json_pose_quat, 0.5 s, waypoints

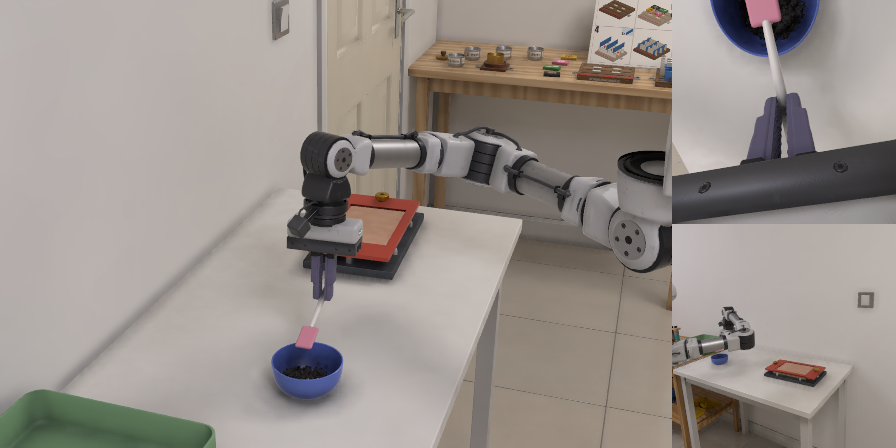R 725 117 122, 0 11 -99, 100 7 1, 7. Base. Camera 276 1358 825, 30 -86 -41, -95 -33 0
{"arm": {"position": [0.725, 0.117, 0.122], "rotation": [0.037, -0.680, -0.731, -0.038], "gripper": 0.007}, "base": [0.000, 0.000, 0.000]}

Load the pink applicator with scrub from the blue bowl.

{"arm": {"position": [0.724, 0.130, 0.101], "rotation": [-0.072, -0.677, -0.730, 0.066], "gripper": 0.000}}
